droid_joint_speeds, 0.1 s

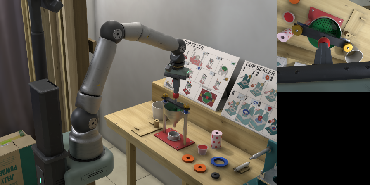R joints -11 20 -16 96 6 65 148, 545 -11 277, 1 0 -100, -43 90 0, 0. Torso joints 503. Camera -679 -1346 1075, 55 73 -41, 80 -60 0

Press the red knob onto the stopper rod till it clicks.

[0.01, 0.04, 0.00, 0.04, 0.01, -0.07, -0.01, 1.00, -0.001]
